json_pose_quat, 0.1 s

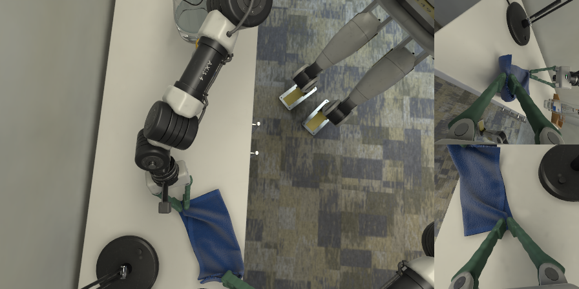R 847 -30 23, 22 50 -84, 92 -40 0, 3. L 873 196 61, 28 -74 -61, -29 -67 68, 4. Camera 741 -12 859, -9 -10 -99, -76 65 1
{"right": {"position": [0.847, -0.030, 0.023], "rotation": [0.155, -0.801, -0.526, -0.239], "gripper": 0.003}, "left": {"position": [0.873, 0.196, 0.061], "rotation": [0.399, 0.894, -0.075, 0.190], "gripper": 0.004}}

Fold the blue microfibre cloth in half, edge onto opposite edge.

{"right": {"position": [0.847, -0.029, 0.023], "rotation": [0.155, -0.801, -0.526, -0.238], "gripper": 0.006}, "left": {"position": [0.876, 0.203, 0.050], "rotation": [0.438, 0.879, -0.056, 0.181], "gripper": 0.003}}
